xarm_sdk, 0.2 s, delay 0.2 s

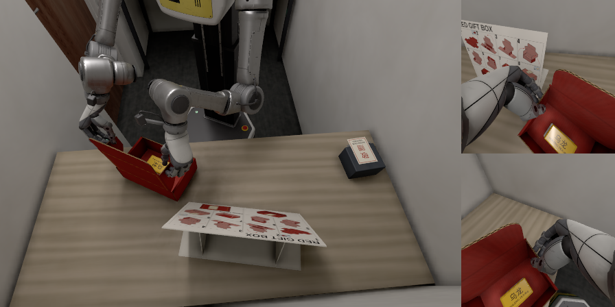R 644 -43 224, 18 45 -88, 49 -81 -31, 11, tips 16 37 133, 24 65 135, 6 63 134, -12 61 132. L 648 184 224, 16 -46 -87, -52 -79 32, 12, tips 16 -36 134, 24 -66 135, 6 -63 134, -12 -63 132. Base. Camera 870 498 899, -44 -19 -88, -39 92 -1
right.set_servo_cartesian([644.3, -42.6, 223.5, -160.4, -21.7, 23.6])
right.set_gripper_position(88)
right.move_thumb(16.4, 37.1, 133.0)
right.move_index(23.8, 65.3, 134.8)
right.move_middle(5.8, 62.8, 134.4)
right.move_ring(-11.9, 61.1, 131.9)
left.set_servo_cartesian([648.5, 183.8, 224.1, 160.0, -21.5, -25.4])
left.set_gripper_position(96)
left.move_thumb(16.3, -36.5, 133.7)
left.move_index(23.8, -66.3, 134.7)
left.move_middle(5.8, -62.6, 134.5)
left.move_ring(-11.8, -62.9, 131.6)
base.move(0.0, 0.0, 0.0)

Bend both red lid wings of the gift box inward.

right.set_servo_cartesian([645.8, -69.1, 258.4, -169.9, -23.9, 49.2])
right.set_gripper_position(222)
right.move_thumb(15.2, 28.1, 133.7)
right.move_index(24.7, 71.4, 134.8)
right.move_middle(6.8, 71.5, 135.2)
right.move_ring(-11.4, 71.4, 131.3)
left.set_servo_cartesian([659.1, 191.9, 280.3, 171.5, -19.5, -49.3])
left.set_gripper_position(237)
left.move_thumb(15.4, -28.4, 133.9)
left.move_index(25.1, -73.6, 134.7)
left.move_middle(6.9, -72.9, 134.7)
left.move_ring(-11.8, -73.8, 131.5)
base.move(0.1, 0.1, 0.0)
